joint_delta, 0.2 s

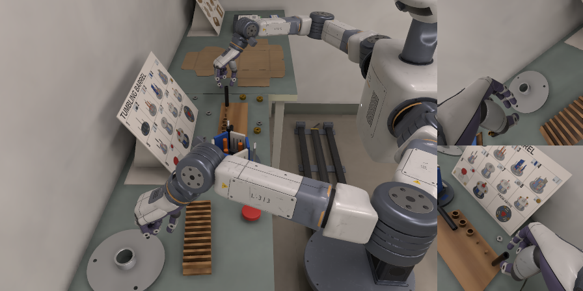R joints 80 70 -73 99 -89 60 -172, 573 -323 110, -6 14 -99, 92 38 0, 15, tips 15 26 124, 15 68 126, 7 43 74, -10 40 66, -21 39 59. L joints 114 61 -109 81 88 -59 21, 651 418 175, 0 0 -100, -100 0 0, 17, tips 15 -31 124, 24 -62 125, 6 -63 125, -10 -40 66, -21 -39 60. Torso joints 626. Base. Camera 455 856 771, 11 -77 -63, -99 -10 -5

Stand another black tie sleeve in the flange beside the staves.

R487501496501494484498493t500504500i500495500m500500500r500500500l500500500 L500500500500500500500499t500500500i500500500m500501500r500500500l500500499 B500500500
